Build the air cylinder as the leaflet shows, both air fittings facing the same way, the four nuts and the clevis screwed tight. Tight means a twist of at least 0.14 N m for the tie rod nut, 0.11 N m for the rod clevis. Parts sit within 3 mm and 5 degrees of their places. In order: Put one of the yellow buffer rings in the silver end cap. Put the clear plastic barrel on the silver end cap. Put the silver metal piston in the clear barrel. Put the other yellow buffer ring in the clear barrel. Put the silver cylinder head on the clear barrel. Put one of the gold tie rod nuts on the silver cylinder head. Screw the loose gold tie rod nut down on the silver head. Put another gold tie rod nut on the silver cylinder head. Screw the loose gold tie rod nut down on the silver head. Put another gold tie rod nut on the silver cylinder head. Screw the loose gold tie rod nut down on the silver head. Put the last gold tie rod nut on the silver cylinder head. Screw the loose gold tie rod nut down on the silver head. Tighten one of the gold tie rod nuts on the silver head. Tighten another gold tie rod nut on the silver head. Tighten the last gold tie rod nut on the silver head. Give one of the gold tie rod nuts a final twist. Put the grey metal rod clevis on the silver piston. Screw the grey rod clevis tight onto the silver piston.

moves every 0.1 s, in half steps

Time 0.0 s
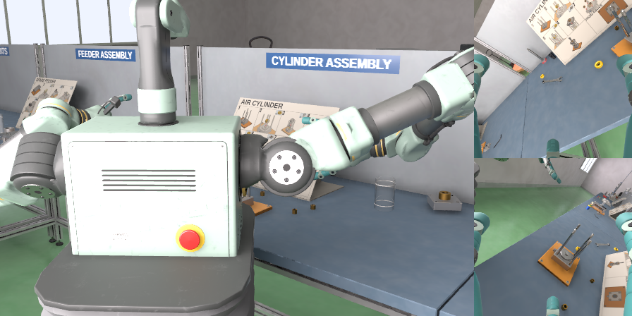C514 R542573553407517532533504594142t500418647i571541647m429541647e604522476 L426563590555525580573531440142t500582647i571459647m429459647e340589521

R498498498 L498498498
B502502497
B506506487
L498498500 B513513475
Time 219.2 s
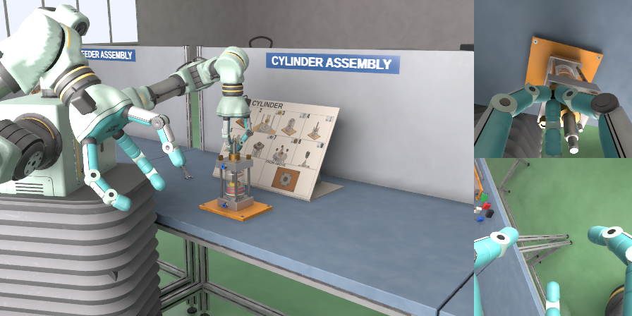C514 R470550418562575476430567527087t500449647i545525647m455525647e378543413 L496583611500600500600500499006t500511646i510495647m491495646e467536674

L498518502500614500500
L498514502500636500500
L498512502500642502500
L498508502500636502500
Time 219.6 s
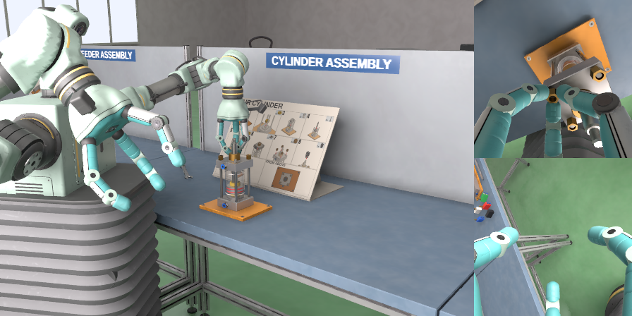C514 R470550418562575476430567527087t500449647i545525647m455525647e378543413 L496585611500600500569500427010t500513647i512493648m489494647e466536674

L498496502500596500500i497502499
L498488502500540500500t500497499i497502498
L498482502500466500500i497503498m503501499
L498476502500408500500t500496499i496503498
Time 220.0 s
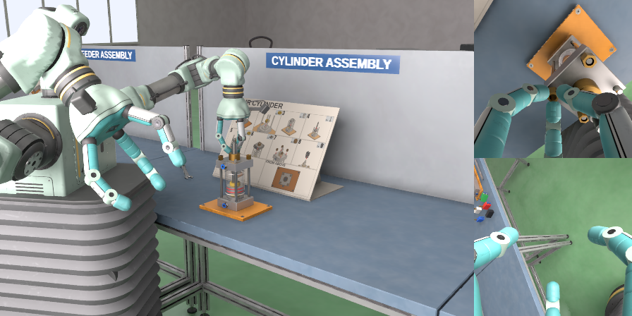C514 R470550418562575476430567527087t500449647i545525647m455525647e378543413 L496583611500600500557500418009t500513647i511494647m489494647e466534674

L498482500500374498500t500496498e504498496
L498492500500362498500i498501499
L498498502500358500500t500501500i501500500m500499500
L498502502500374500500i501499501m499500500
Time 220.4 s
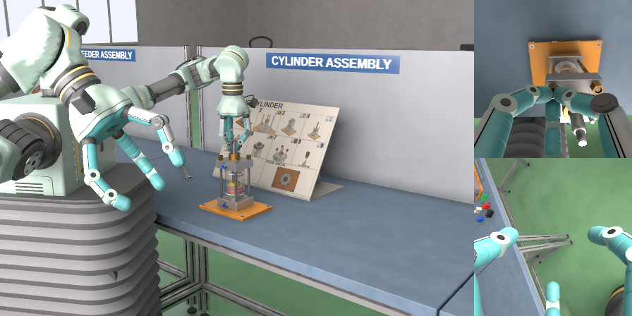C514 R470550418562575476431567527087t500449647i545525647m455525647e378543413 L496582611500600500599500487004t500510646i509495646m491494646e467535674

L498512502500454500500
L498522502500546500500
L498518502500612500500
L498512502500638500500
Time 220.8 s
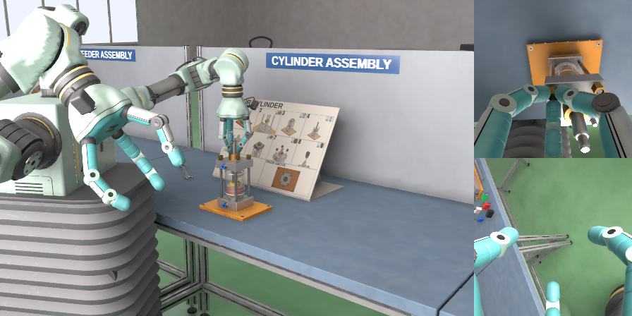C514 R470549418562575476431567527087t500449647i545525647m455525647e378543413 L496584611501600500596499474007t500511646i510493647m490495646e467536674

L498512502500644502500i500501499
L498508502500636502500m502500500
L498496502500596500500i498503498
L496488502500540500500t500497499m503500499
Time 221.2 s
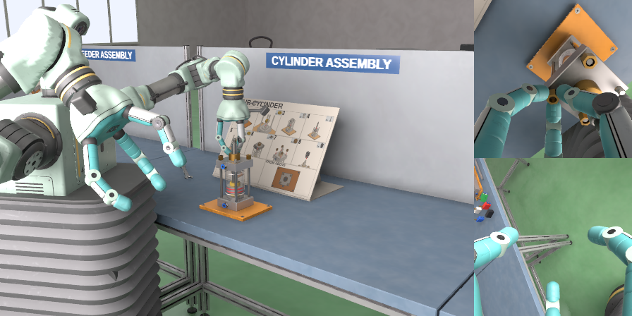C514 R471550418562575476430567527087t500449647i545525647m455525647e378543413 L496585611500600500545500411011t500513647i512493647m488494648e466535674

L498480502500466500500i497503499
L498476500500408500500t500496499m504501499e502492496
L498480500500372498500
L498492502500370498500m502501499
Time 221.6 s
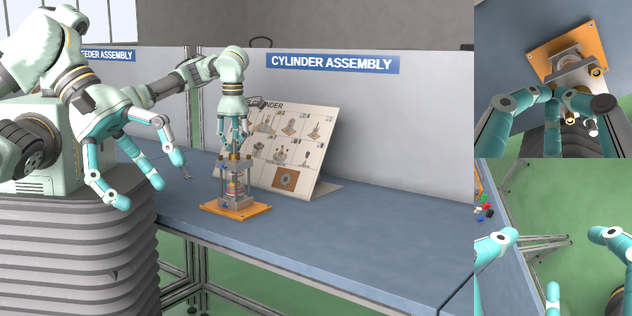C514 R470549418562575476431567527087t500449647i545525647m455525647e378543413 L496582611500600500585500447004t500510647i509495646m492494647e466534674

L498498502500408500500t500501500i500499500m499500500
L498500502500452500500
hold
Li501500500
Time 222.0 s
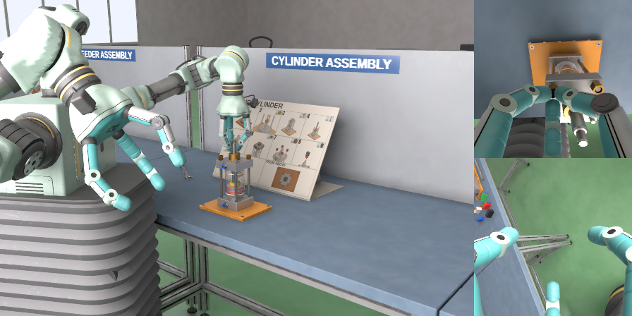C514 R471550418562575476430567527087t500449647i545525647m455525647e378543413 L496582611500600500597500475005t500511647i509494646m491494647e467535674

hold
L498498502500494500500
L498498502500452500500
L498500502500422500500
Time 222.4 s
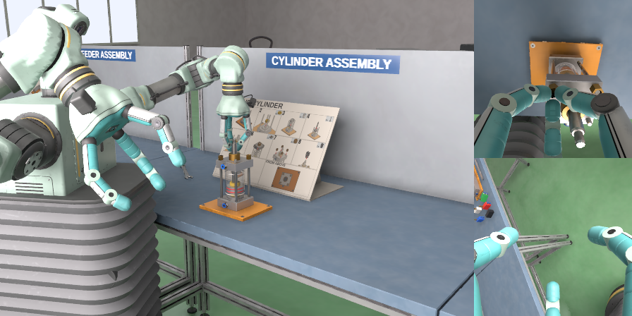C514 R470550418562575476430567527087t500449647i545525647m455525647e378543413 L496582611500600501600500490006t500511647i510495646m491494647e467535674

L498512502500470500500
L498522502500550500500
L498518502498614500500
L498512502500636500500
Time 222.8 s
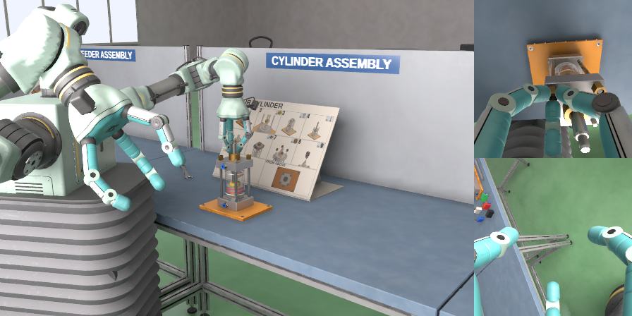C514 R470550418562575476431567527087t500449647i545525647m455525647e378543413 L496584611501600500596500473008t500512647i510494646m490494647e467536674

L498512502500642502500
L498506502500636502500i498501500
L498496502500596500500t500497499m502501499
L498488502500540500500i497502499
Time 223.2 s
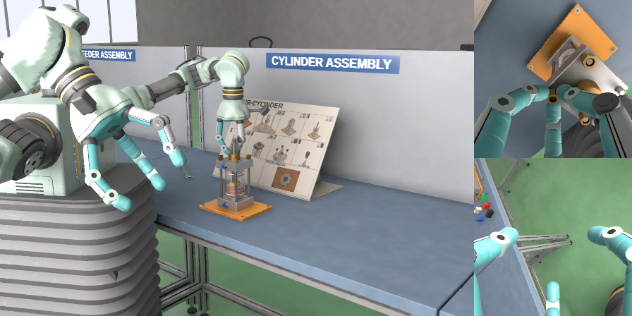C514 R471550418562575476430567527087t500449647i545525647m455525647e378543413 L496585611500600500545500411011t500513647i512493648m488494647e466535674

L498480502500466500500t500496499
L498476502500408500500i496503498m503502498e500492498
L498482500500372498500t500496498m504502498
L498492500500362498500i498501499m502501499
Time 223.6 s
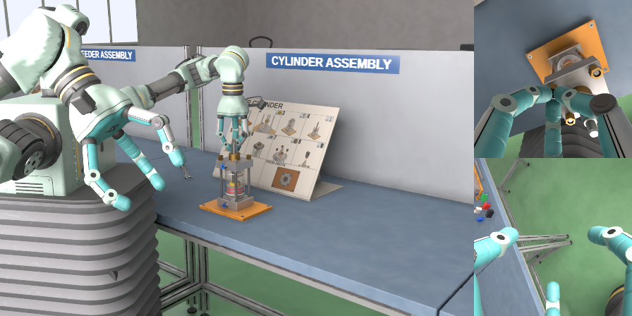C514 R470550418562575476431567527087t500449647i545525647m455525647e378543413 L496582611500600500585500447003t500509646i508495646m491495646e466534674

L498498500500358500500t500501500i501500500m500500501
L498502502500374500500i501499501m499499501
L498512502500454500500
L498522502500548500500
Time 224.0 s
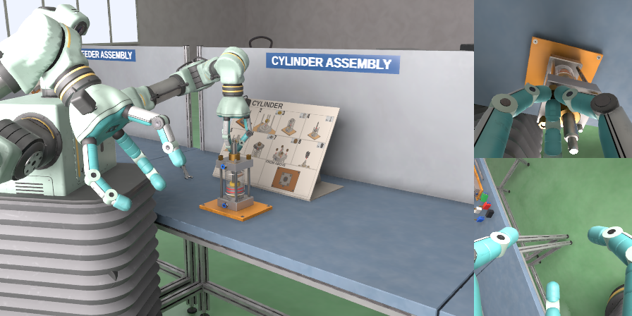C514 R471550418562575476430567527087t500449647i545525647m455525647e378543413 L496583611500600500600500499005t500511646i509494647m491495647e467536674

L498518502500614500500
L498514502500638500500
L498512502500642502500
L498510502500636502500i499502499
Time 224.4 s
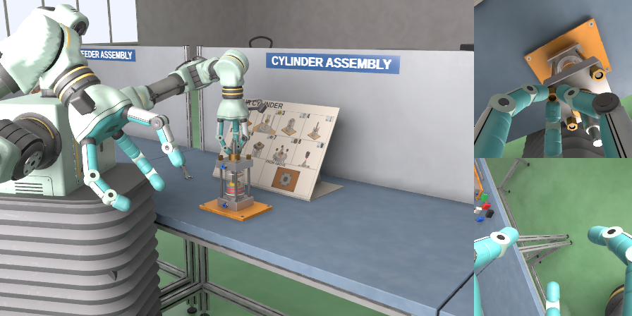C514 R470550418562575476430567527087t500449647i545525647m455525647e378543413 L496585611500600500569500428010t500513647i511492648m489494647e467536674

L498500502500596500500
L496488502500542500500i498503498m502501499
L498480502500466500500i497503498
L498476502500408500500t500497499i497503498m503501499e500492498
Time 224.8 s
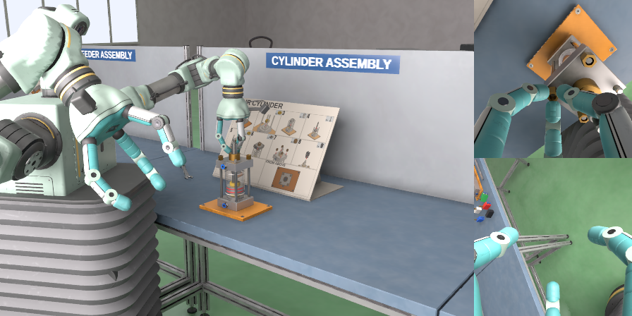C514 R470550418562575476430567527087t500449647i545525647m455525647e378543413 L496583611500600500557500418009t500513647i511494647m489494647e466534674

L498482502500372498500t500496499i496503498
L498492502500362500500t500498499i498501499m501501499
L498498500500358500500t500501500i500499500
L498502502500374500500t500501500i501499501m499500500
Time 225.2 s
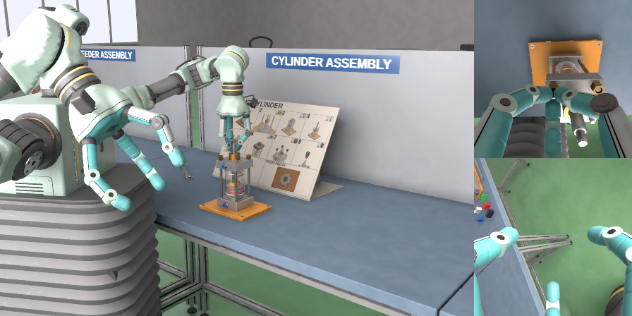C514 R470550418562575476431567527087t500449647i545525647m455525647e378543413 L496582611500600500599500487004t500511646i509495646m491495646e467535674

L498512502500454500500
L498522502500548500500
L498518500500614500500
L498512502500636500500
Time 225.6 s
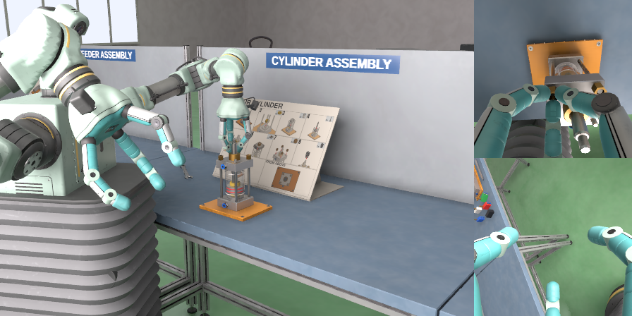C514 R470549418562575476431567527087t500449647i545525647m455525647e378543413 L496584611501600500593500463008t500512646i511494647m490494646e467536674

L498512502500642500500
L498508502500636502500m501500500
L498496502500596500500
L498488502500540500500i497502498
